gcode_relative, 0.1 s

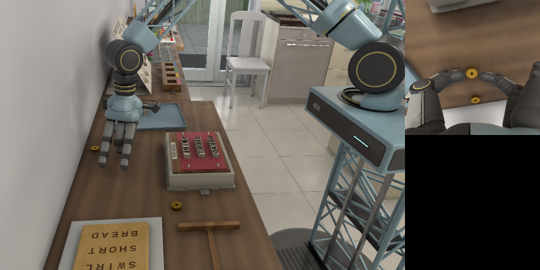R 727 -160 15, 2 5 -100, 31 95 5, 29, tips 0 -28 158, 30 125 157, 0 25 160, -30 125 156. Base. Camera 728 715 545, -23 -84 -48, -97 23 7

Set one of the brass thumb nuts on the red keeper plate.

G91 G1 X-0.1 Y-0.3 Z-0.7
